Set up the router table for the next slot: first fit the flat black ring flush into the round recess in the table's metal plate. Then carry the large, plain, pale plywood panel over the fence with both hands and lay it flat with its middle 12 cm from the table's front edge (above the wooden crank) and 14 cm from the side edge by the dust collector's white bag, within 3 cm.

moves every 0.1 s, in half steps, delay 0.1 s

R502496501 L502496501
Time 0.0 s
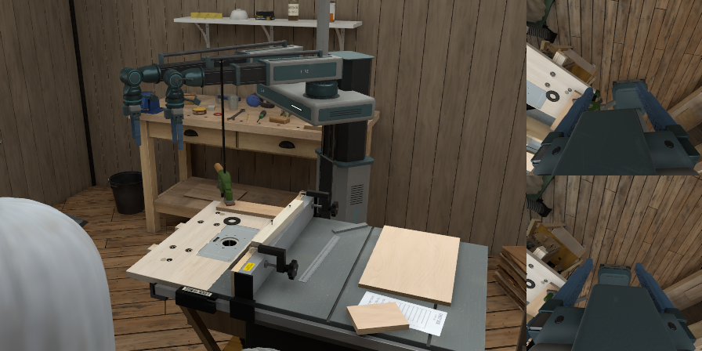C521 R379650730500600500461500592080e397587746 L419650717500600500462500592080e443587728

L515496506
L535496516
L562496527501498498500
L584496535
L596496539501500496500
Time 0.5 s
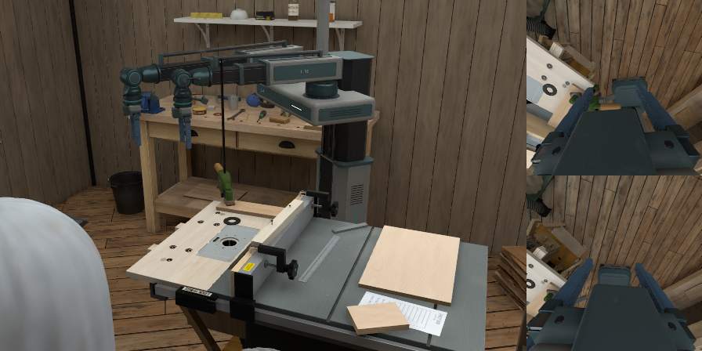C521 R379650730501600500461500592080e397587746 L428650721500600500461500592080e449587730

L599496542501500496500
L597496541502500494500
L598496539502498494500
L601496536503498492500
L602496531504496491500
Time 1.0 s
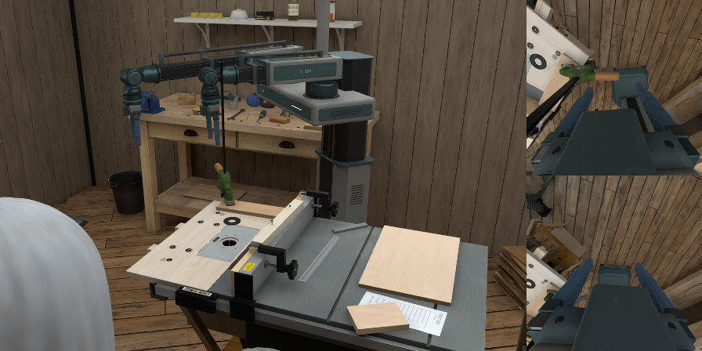C521 R379650730501600500461500592080e397587746 L457650732506600502460500592080e477587741

L598496509504490491500
L592494477504482491500
L578496446505476494500
L565496427502472497500
L560498417498468499500
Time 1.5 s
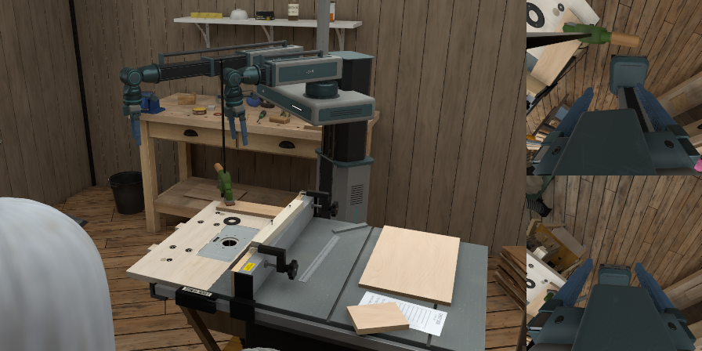C521 R379650730501600500461500592080e397587746 L478649726510599508447499585080e492587737

L557498418497468500500
L548500413492472507500
L529500409485476514500
L509500409480480517500
L490496410476484519500
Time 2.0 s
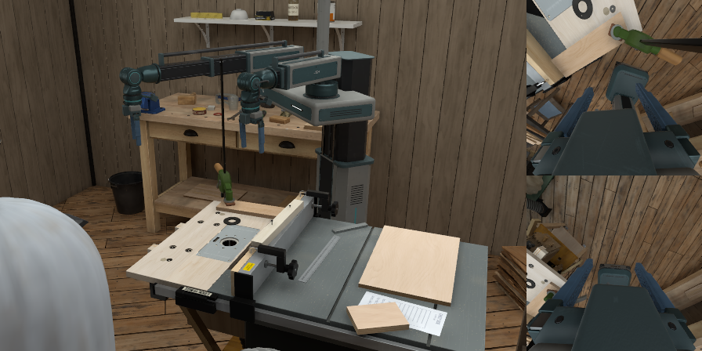C521 R379650730501600500461500592080e397587746 L490650702502600503427499568080e505587721

L477492410473488520500
L469488409472492521500
L461482408472494521500
L455478406472494521500
L453476412473496520500
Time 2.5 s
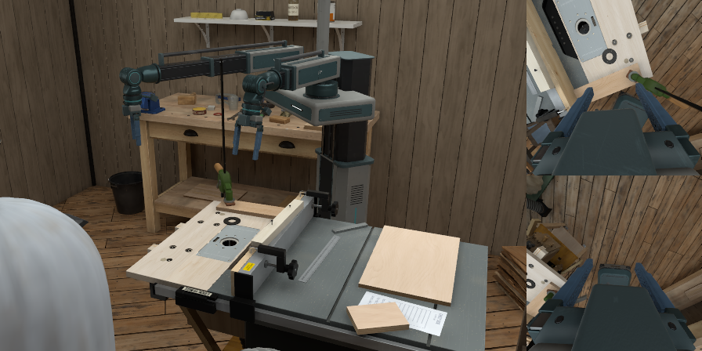C521 R379650730501600500461500592080e397587746 L482648677484596479421500561080e508587712

L455474423477498518500
L465476441481498516500
L477482460486498509500
L488486479491500506500
L495492494
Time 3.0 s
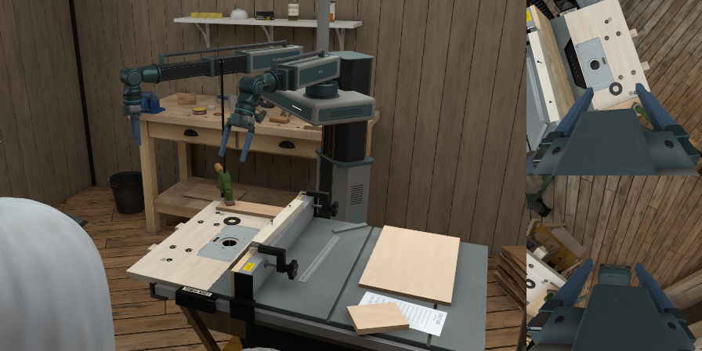C521 R379650729501600500461500592080e397587746 L472643660473589463419500559080e505587704

hold
hold
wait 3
L504496505
hold
L502496504
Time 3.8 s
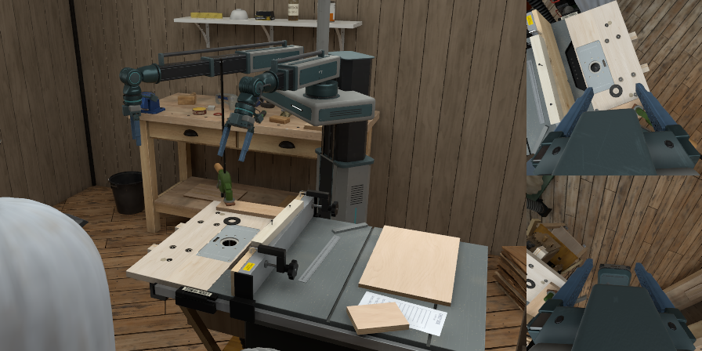C521 R379650730501600500461500592080e397587746 L472642660472588462420500560080e505587705

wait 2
R500498503 L500500503
R500506503e500510500 L500506503e498510499
R502518501e500520500 L500518503e500520500
R503528502e500532500 L503528502e500532500
R503538502e500538500 L503538502e498538499
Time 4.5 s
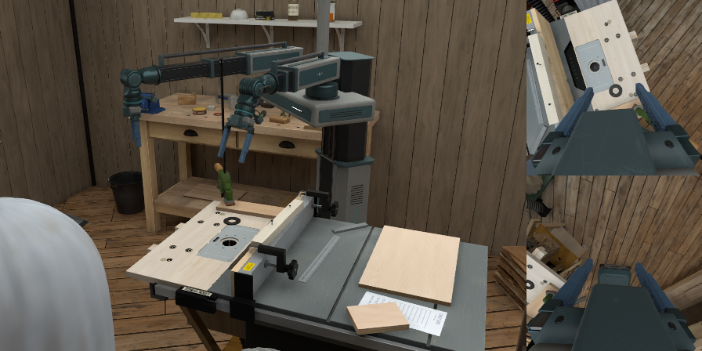C521 R379653729501600500461500592080e397591746 L472645660472588462420500560080e505591705

R500546503e500544500 L502546501e496544495
R500556503e500546500 L500556503e493546492
R500554503e500544500 L500554503e495544494
R502554501e500544500 L502552501e497544498
R502554501e500544500 L502550501e498544499
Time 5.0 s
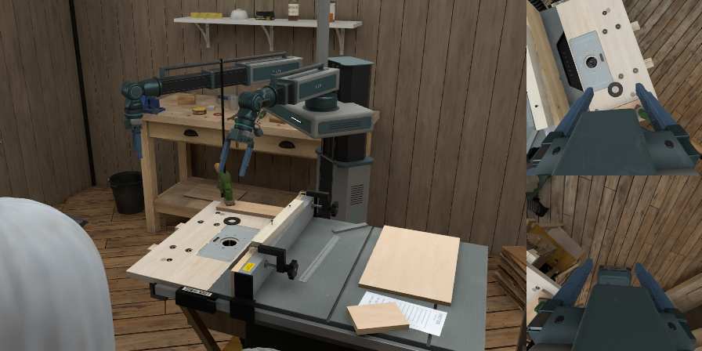C521 R379665730501600500461500592080e397603746 L472658660473589464420500560080e504603704

R502552501e500544500 L502548501e500544500
R500556503e500544500 L500552503e498544499
R500556503e500544500 L500552503e498544499
R502554501e500544500 L500550503e498544499
R503552502e500544500 L503548502e500544500
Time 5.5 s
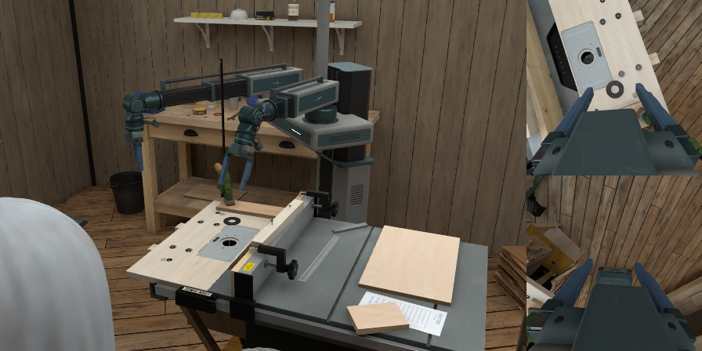C521 R379678730501600500461500592080e397616746 L472671660473589464420500560080e504616704

R503554502e500544500 L503550502e500544500
R500554503e500544500 L502550501e498544499
R500556503e498544499 L500552503e497544498
R500556503e500544500 L500552503e498544499
R502554501e500544500 L502550501e498544499
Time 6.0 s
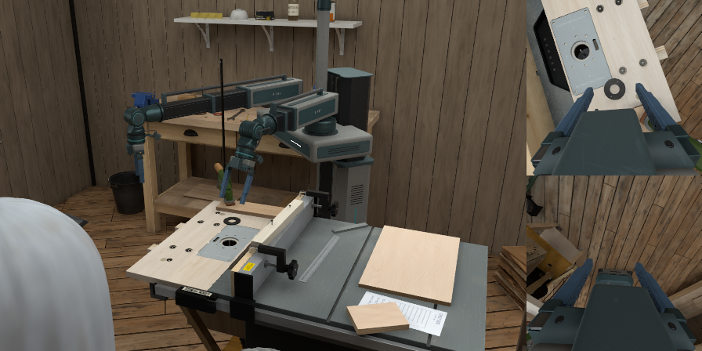C521 R379689730501600500461500592080e397626746 L472682660473589464420500560080e504626704

R502554501e500544500 L502550501e498544499
R502550501e500544500 L502544501e500544503
R502540501e500544500 L500536503e505544506
R502528501e500532500 L500524503e502532504
R500512503e500514500 L500510503e502514501
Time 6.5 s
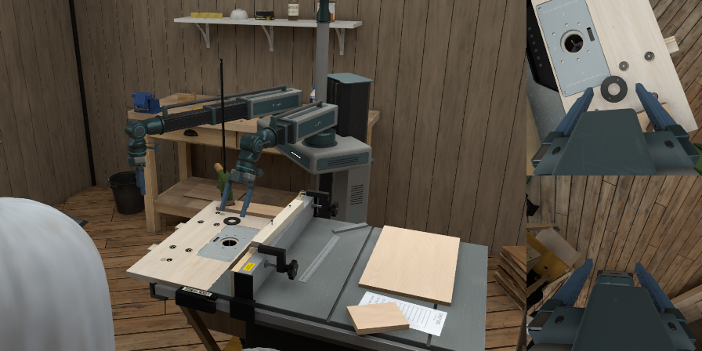C521 R379701730501600500461500592080e397638746 L472694660472588462420500560080e505638704

hold
hold
R502496501
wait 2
L503500500501500498500
L503504500505500496500
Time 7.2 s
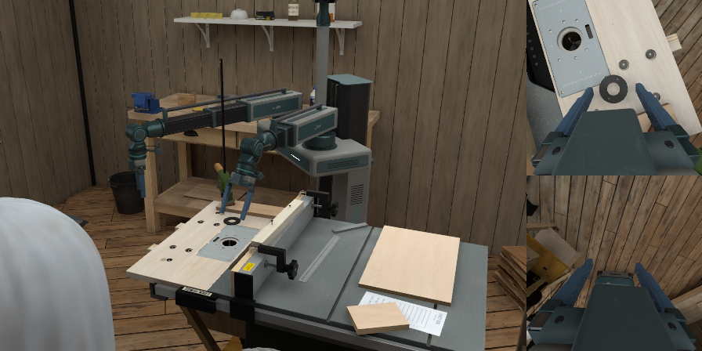C521 R379703730501600500461500592080e397640746 L472696660472588462420500560080e505640705

L503508500509498494500
L503508500510498493500
L503508500512500491500
L502508501512500491500
L502506501509500492500
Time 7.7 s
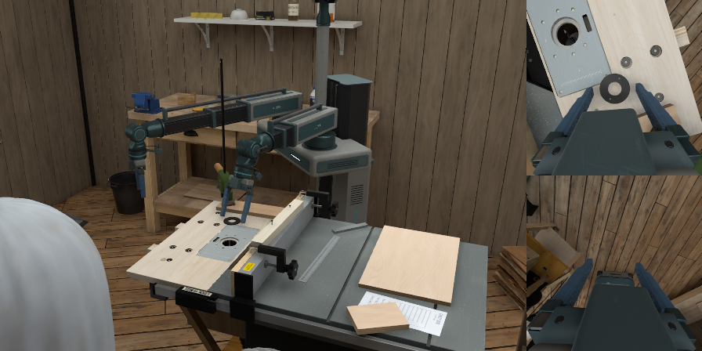C521 R379703730501600500461500592080e397640746 L472698660478593470419500559080e502640700

L500502503506500495500
L500500503
L500498503501500498494
hold
hold
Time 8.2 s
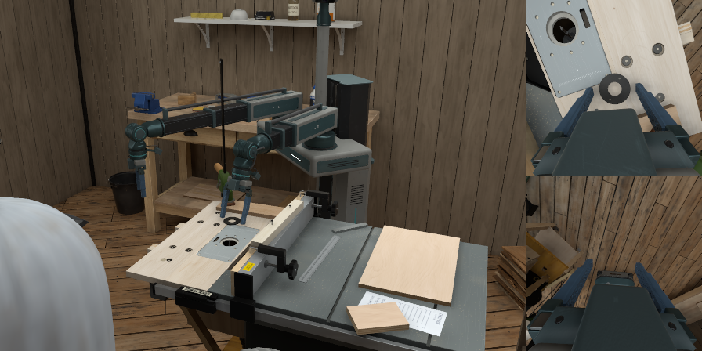C521 R379703730501600500461500592080e397640746 L472699660481595474419500559080e499640697

L502498501500500500494
L503498500500500500494
hold
L502498501501500498494
hold
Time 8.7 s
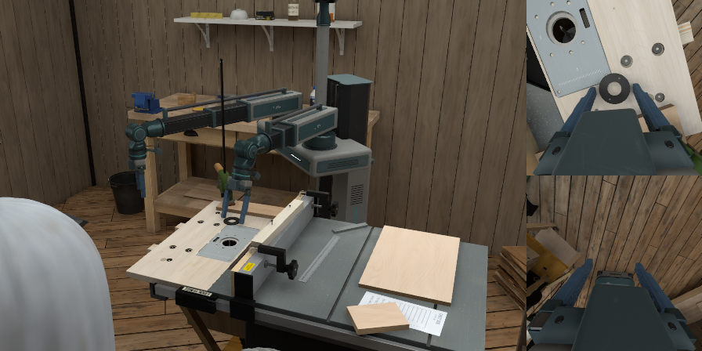C521 R379703730501600500461500592080e397640746 L472699660481595474419500559065e499640697

L503498500500500500494
hold
L503498500500500500494
hold
L503498500501500498494
